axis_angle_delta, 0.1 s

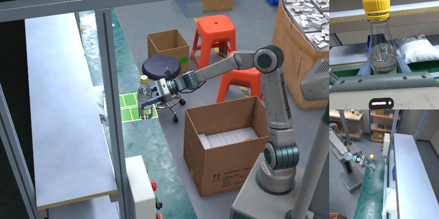R 670 58 1239, 71 64 -30, 67 -74 0, 58. Camera -117 1248 2412, 37 -66 -65, -87 -49 0

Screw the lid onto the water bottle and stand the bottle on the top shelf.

position: -0.6 2.0 6.7; rotation: 0.08 -0.70 -0.71 0.7; gripper: 5.3
